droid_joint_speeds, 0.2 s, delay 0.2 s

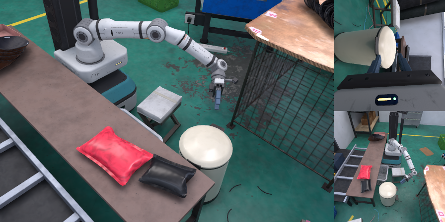R joints -30 73 47 -75 74 -150, 822 200 443, 57 -74 -35, 16 -32 93, 46. Torso joints 25. Camera 1297 -762 1403, -45 55 -70, 73 68 6

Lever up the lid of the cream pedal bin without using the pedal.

[0.06, 0.14, -0.11, -0.05, -0.11, 0.05, 0.58, -0.001]
